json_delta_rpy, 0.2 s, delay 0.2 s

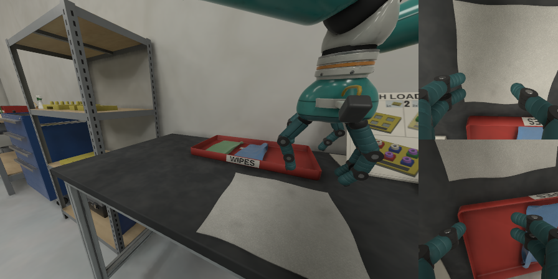R 615 -240 124, 18 9 -98, 42 90 16, 59, tips 0 -39 146, 12 38 146, -12 37 146. L 445 -162 120, 12 -4 -99, 40 92 1, 59, tips 0 39 145, 12 -38 147, -12 -38 146. Base. Head 5 15. Camera 201 8 234, 96 8 -26, 9 -100 0

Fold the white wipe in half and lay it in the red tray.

{"right": {"position": {"x": -11.6, "y": 21.9, "z": -4.3}, "rotation": {"roll": -1.7, "pitch": 2.4, "yaw": 0.9}}, "left": {"position": {"x": -12.7, "y": 19.0, "z": -3.8}, "rotation": {"roll": 1.0, "pitch": 1.9, "yaw": 0.9}}}
